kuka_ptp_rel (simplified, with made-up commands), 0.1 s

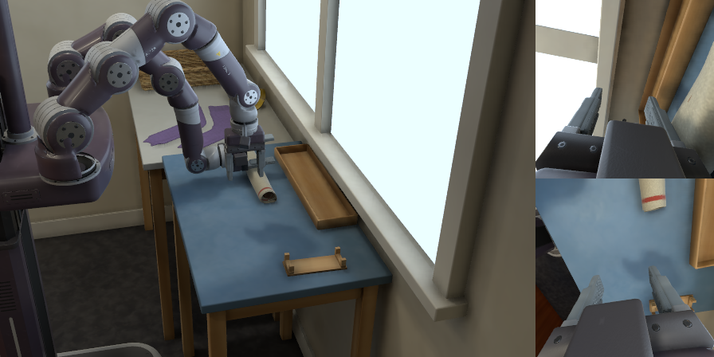R joints -18 48 -1 100 0 33 -72, 477 -50 155, 1 0 -100, 100 1 1, 70. L joints 0 63 63 47 0 -86 -91, 599 191 89, 100 1 6, 6 1 -100, 67. Torso joints 810. Base. Camera 199 -1507 989, 20 84 -50, 98 -22 1

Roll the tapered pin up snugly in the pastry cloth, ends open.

L: PTP_REL {A1 -0.05, A2 2.49, A3 -3.39, A4 -2.45, A5 0.06, A6 3.36, A7 -0.04}
L: GRIP(71.7)
